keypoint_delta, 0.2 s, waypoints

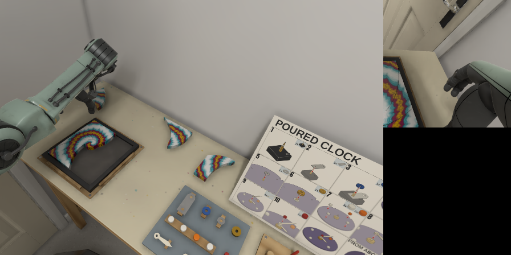R -337 576 588, -2 99 15, -100 -2 -1, 81, tips 19 6 149, 31 106 150, 8 106 150, -13 48 80. Base. Camera 666, 8 73 68, 99 -12 0

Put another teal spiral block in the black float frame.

R503482547502499501502501503t500499500i500500500m500500500r500500500
